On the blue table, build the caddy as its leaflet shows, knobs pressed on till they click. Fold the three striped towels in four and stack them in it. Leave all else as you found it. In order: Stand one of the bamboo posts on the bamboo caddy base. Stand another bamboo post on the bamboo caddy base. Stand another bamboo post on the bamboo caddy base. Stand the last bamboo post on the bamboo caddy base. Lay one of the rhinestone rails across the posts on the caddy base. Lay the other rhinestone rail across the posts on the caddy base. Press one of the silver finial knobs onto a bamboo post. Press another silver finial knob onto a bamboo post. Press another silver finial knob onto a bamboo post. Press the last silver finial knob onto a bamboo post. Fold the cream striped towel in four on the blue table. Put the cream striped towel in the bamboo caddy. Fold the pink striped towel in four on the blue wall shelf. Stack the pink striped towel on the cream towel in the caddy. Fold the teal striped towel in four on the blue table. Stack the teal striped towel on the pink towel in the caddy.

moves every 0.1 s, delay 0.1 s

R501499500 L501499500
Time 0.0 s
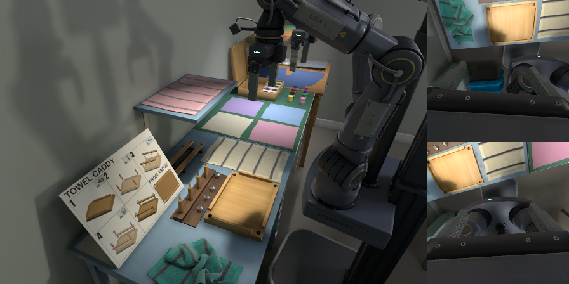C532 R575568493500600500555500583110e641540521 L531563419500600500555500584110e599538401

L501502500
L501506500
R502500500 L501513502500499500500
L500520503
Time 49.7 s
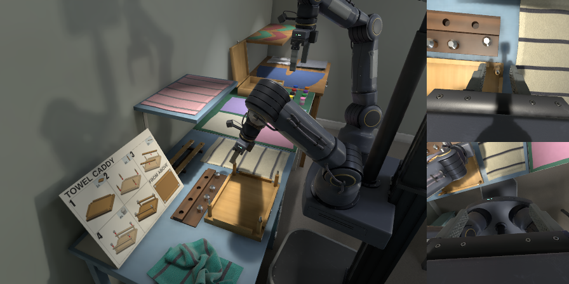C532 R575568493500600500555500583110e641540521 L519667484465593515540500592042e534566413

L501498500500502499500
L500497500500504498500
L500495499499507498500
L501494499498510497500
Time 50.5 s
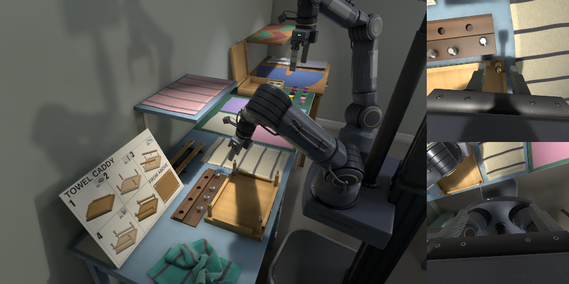C532 R575568493500600500555500583110e641540521 L519663484477596517559500580042e534567407

L500495498496515496500
L500496498496514496500
L500497498496514496500
L500498498495514496500
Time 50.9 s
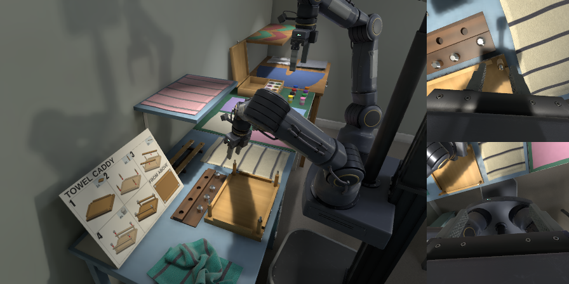C532 R575568493500600500555500583110e641540521 L518661483486598516575500566042e532569404

L499499498495514497500
L499499497495514497500
L499499496494515497500e491512502
L498499496494516497500
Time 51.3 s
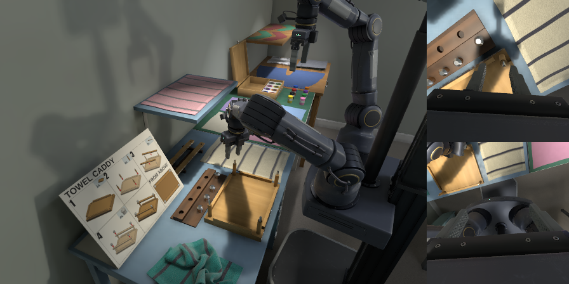C532 R575568493500600500555500583110e641540521 L518661482495599510588500548042e530573404

L498499496493516497500
L498499497492516498503
L497499497492517498500
L497498496493517499500
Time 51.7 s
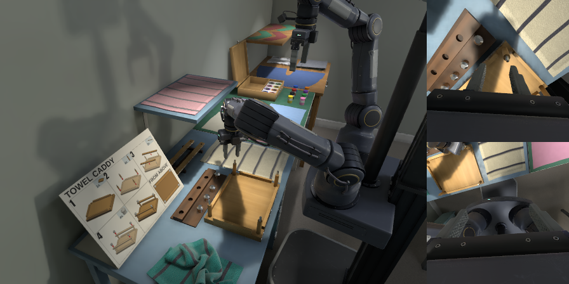C532 R575568493500600500555500583110e641540521 L516661481500600500597500525042e526577407

L497498495493516499500
L496499495492516500500
L496499496492516500500
L496499497493515501500e496507510
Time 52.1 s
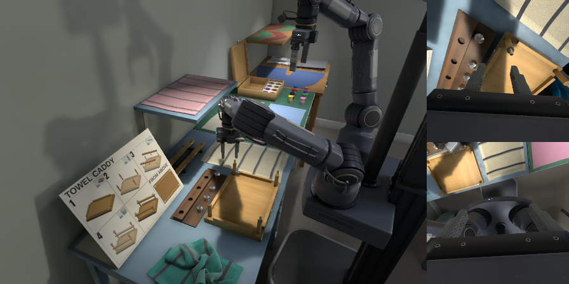C532 R575568493500600500555500583110e641540521 L514661479500599489600500501045e525579411

L496499497493514501500
L496498497494514501500
L497498497494513501500
L497499497495511502500
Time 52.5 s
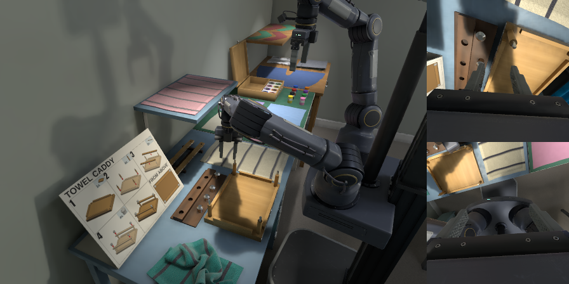C532 R575568493500600500555500583110e641540521 L512660477496598479598500480045e524581415

L497499498495510502500
L497499497496509502500
L498499498497508501500
L499499498497506501500
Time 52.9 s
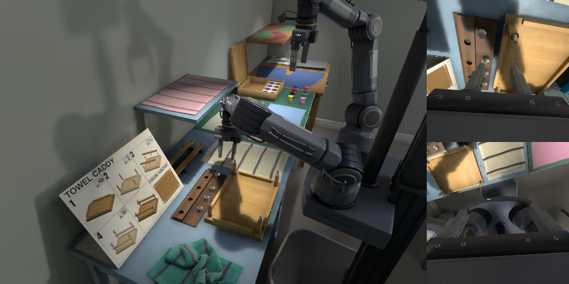C532 R575568493500600500555500583110e641540521 L511660476490596474594500466045e524580418

L499499499498504501500
L500499499499503501500
hold
L501499500
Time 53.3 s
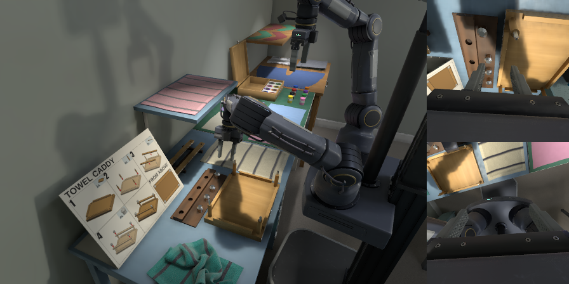C532 R575568493500600500555500583110e641540521 L510660476488595472592500460045e524580419

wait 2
L501499499
L501499497 B500500498
L500499495500499500500 B500500495
L499499492500498500500 B500500491
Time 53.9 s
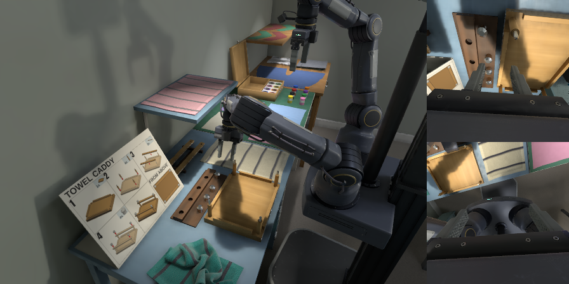C532 R575568493500600500556500583110e641540521 L510660476488595472592500460045e524580418

L498499489500497500500 B500500488
L498500486500497500500 B500500485
L498500483500496500500e500499486 B500500482
L498499481500496500500e501499484 B500500480
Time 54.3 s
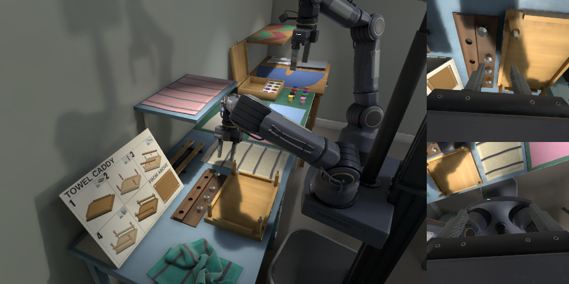C532 R577568495500600500558500581110e644540521 L510660476488595472592500460045e524579419

L497499481500496500500 B500500479
L497499479500495500500 B500500478
L497499479500495500500 B500500478
L497499479500495500500 B500500478
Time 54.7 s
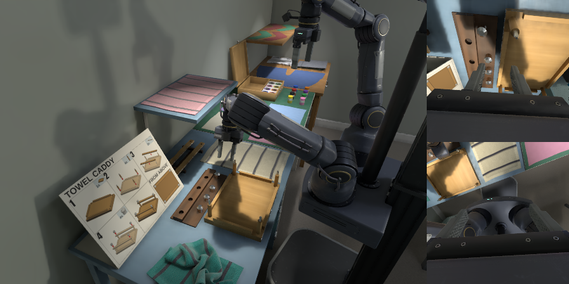C532 R580568499500600500563500577110e648540520 L510660475488595472592500461045e523577419

L497499481500496500500 B500500479
L497499483499496500500 B500500481
L498499484499497501500 B500500483
L499499487500497501500 B500500486
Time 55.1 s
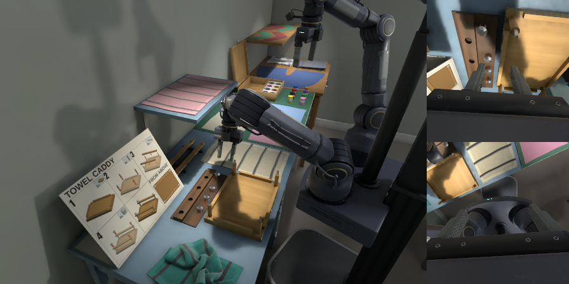C532 R583568503500600500568500573110e653540519 L510660475488595472592500461045e523575420

L499499490 B500500489
L499499493500498500500 B500500491
L500499496
L501499498e498503497 B500500498
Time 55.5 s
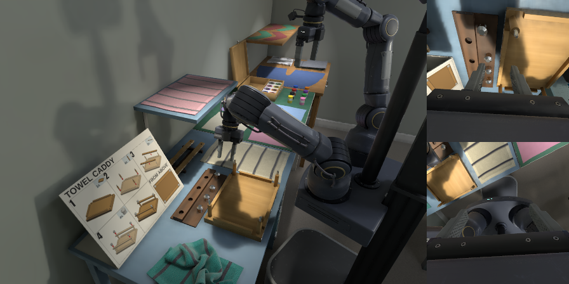C532 R585568505500600500571500571110e655540519 L510660475488595472592500461045e523573421

L501499498
L500500496 B500500497
L500500495500499500500 B500500495
L500499494500498500500 B500500493
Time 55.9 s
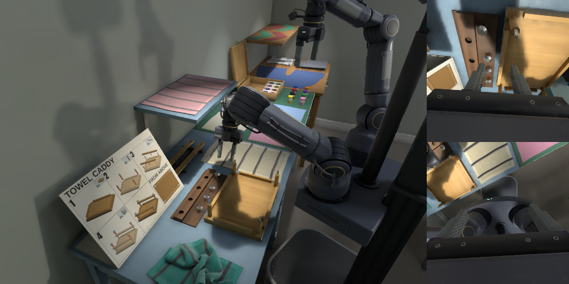C532 R585568505500600500571500570110e656540519 L510660475487595472592500460045e522574420

L499499492500498500500 B500500492
L499499491500498500500 B500500491
L499499490500498500500 B500500489
L499499488500498500500 B500500487
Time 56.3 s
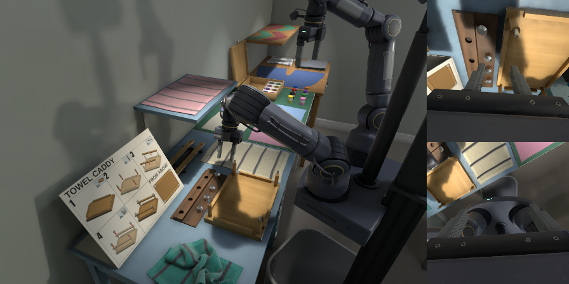C532 R586568506500600500573500569110e657540518 L510660475488595472592500461045e523573421

L499499487500497500500 B500500486
L499499486500497500500 B500500486
L498499485500497500500 B500500485
L498499485500496500500 B500500483
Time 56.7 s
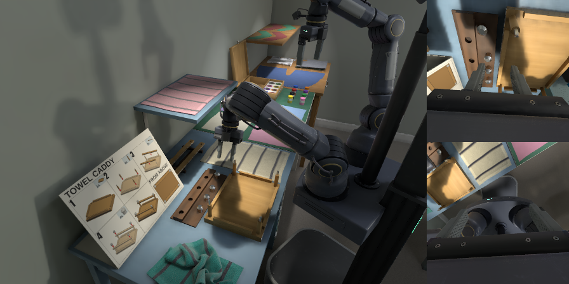C532 R589568508500600500575500566110e660540518 L510660475488595472592500461045e523571421

L498499484500496500500 B500500483
L498499483500496500500 B500500482
L498499483500497500500 B500500482
L498499484500497500500 B500500482
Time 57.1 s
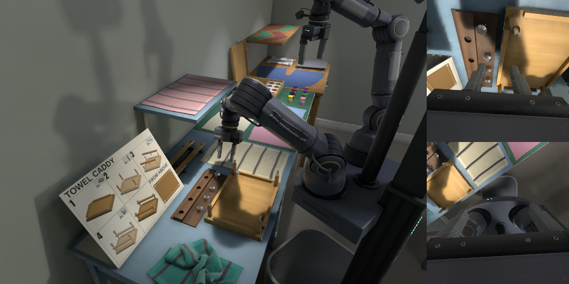C532 R592568511500600500579500562110e663541516 L510660474488595472592500461045e524568422

L498499484500496500500 B500500483
L498499483500496500500e504497488 B500500482
L498499484500497501500 B500500483
L498499485500497501500 B500500483
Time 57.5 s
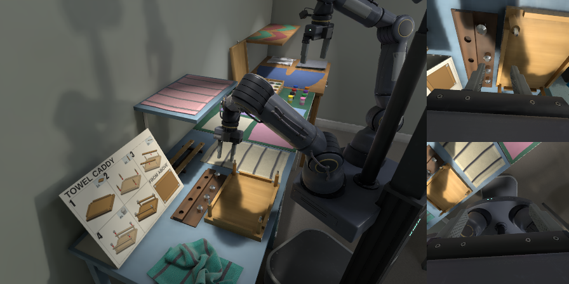C532 R595568513500600500582500558110e667540515 L510660474488595472592500461045e525566423

L498499486500497500500 B500500484
L498499486500497500500 B500500485
L499499487500497500500 B500500486
L499499488500497500500 B500500487
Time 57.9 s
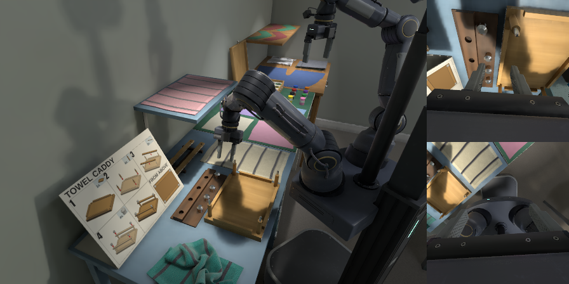C532 R598568515500600500584500554110e670540514 L509660474488595472592500461045e527564425

L499499489500497500500 B500500489
L499499490 B500500490
L500500492500499500500 B500500491
L500499493500498500500 B500500493
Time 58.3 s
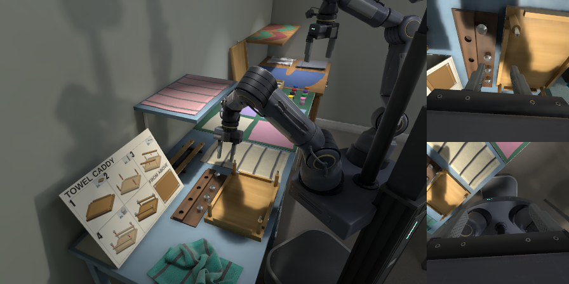C532 R601568516500600500586500551110e672540512 L510660474488595472592500461045e528562426

L500499495 B500500495
L500499496 B500500497
hold
B500500499
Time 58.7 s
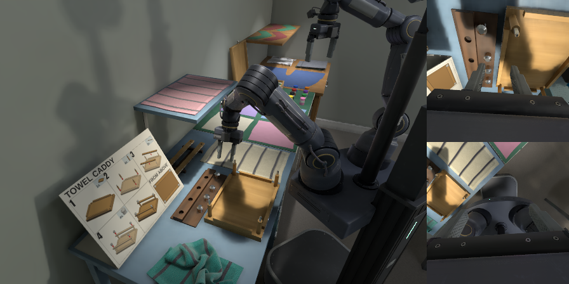C532 R602568517500600500587500549110e673540512 L510660474488595472592500461045e529561427

L501499499
L501499498 B500500498
L501499497500499500500 B500500497
L500499496 B500500496
L500499495500499500500 B500500496
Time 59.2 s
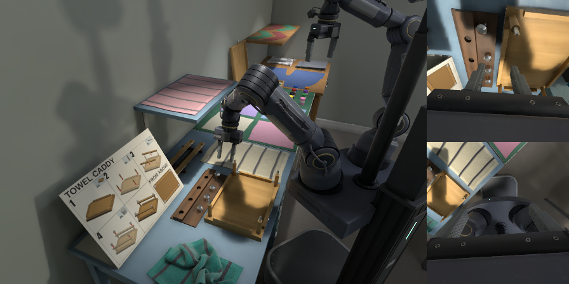C532 R602568517500600500587500549110e674540512 L510660474488595472592500461045e529561427

L500499494500499500500 B500500495
L500499494500499501500 B500500494
L500499494500498501500 B500500493
L500499493500498500500 B500500492
